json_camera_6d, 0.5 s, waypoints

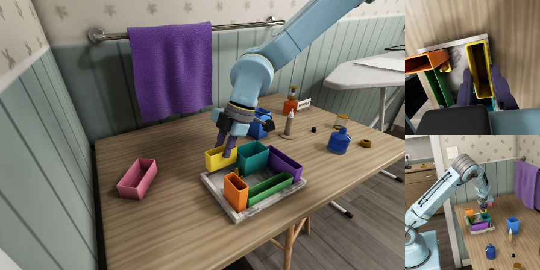R 57 41 491, -26 90 35, -47 -44 77, 25. Base. Camera 385, -4 -85 -52
{"arm": {"position": [0.057, 0.041, 0.491], "rotation": [-0.842, -0.036, -0.538, -0.471, -0.436, 0.767], "gripper": 0.025}, "base": [0.000, 0.000, 0.000]}

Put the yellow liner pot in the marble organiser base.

{"arm": {"position": [0.057, 0.051, 0.497], "rotation": [-0.839, -0.044, -0.543, -0.471, -0.443, 0.763], "gripper": 0.015}, "base": [0.000, 0.000, 0.000]}
